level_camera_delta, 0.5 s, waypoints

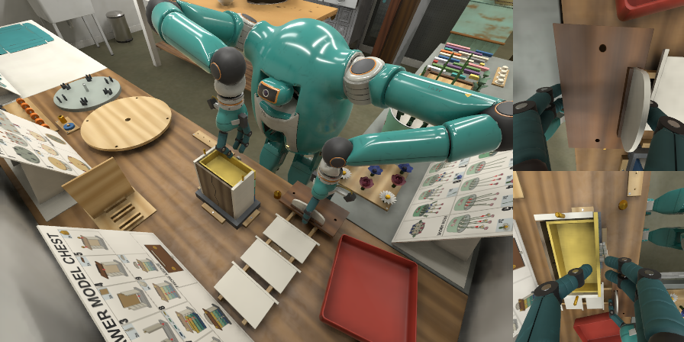R -56 463 477, -1 100 -1, 64 1 77, 18, tips 0 -18 146, 12 17 147, -12 17 147. L 192 621 393, -1 100 0, -66 0 -76, 99, tips 0 60 146, 12 -56 147, -12 -56 147. Base. Camera 668, 1 76 65, 100 -1 0

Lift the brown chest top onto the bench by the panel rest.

R500501500500500500501t500500500i500500500m500500500 L500515501500500500485t500481501i500516501m500515501 B500500500
